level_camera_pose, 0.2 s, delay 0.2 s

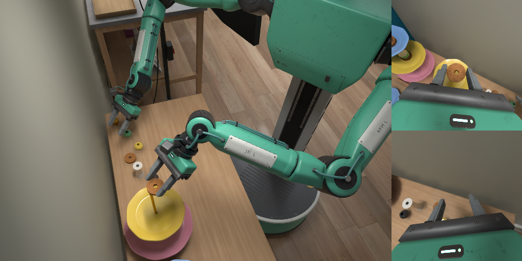R -316 934 733, -51 70 -50, -71 -1 70, 60. L -105 726 374, -58 70 -42, -58 0 81, 48. Base. Camera 1051, 0 79 61, 100 -1 0
R421733433449570450429499570060 L474682344442570458442500581048 B500500500

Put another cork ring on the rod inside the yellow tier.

L470684341442570458442500581038
